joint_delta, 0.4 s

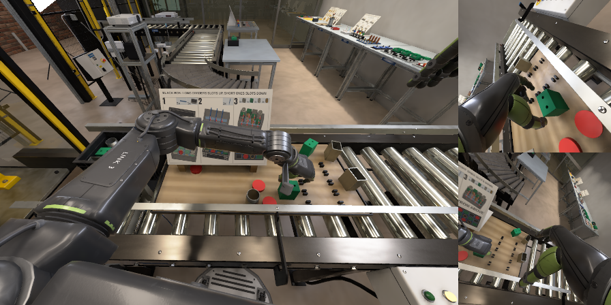R joints 140 64 -92 108 -82 97 -136, 404 -294 436, 0 0 -100, 100 0 0, 96, tips 15 -12 123, 21 106 124, 4 106 125, -13 107 122, -28 104 102. L joints 85 6 -96 92 68 -48 7, 436 -161 91, 23 2 -97, -12 99 0, 48, tips 15 -4 124, 15 -90 125, 6 -43 74, -10 -40 66, -21 -39 59. Torso joints 462. Base. Head 10 47. Camera 102 12 558, 67 12 -73, 17 -98 0

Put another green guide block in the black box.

R499502499501499499499500t500500500 L483498481492484519511501t500500500i500500500m500500500r500500499l501500500 B500500500
